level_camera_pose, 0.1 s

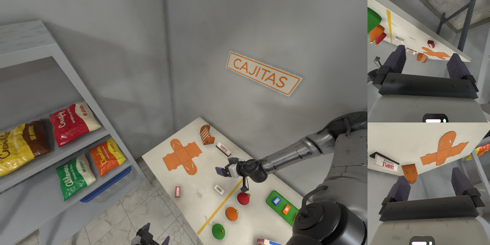R 223 692 281, -48 77 43, -80 -18 -57, 94. L -116 737 -4, 41 76 51, -88 19 43, 94. Base. Camera 861, 0 76 65, 100 0 0
R556673320452577543420482443094 L471684249541576551412519543094 B500500500

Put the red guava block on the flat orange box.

R555673320452577543412460474094 L471684249541576551425497566094
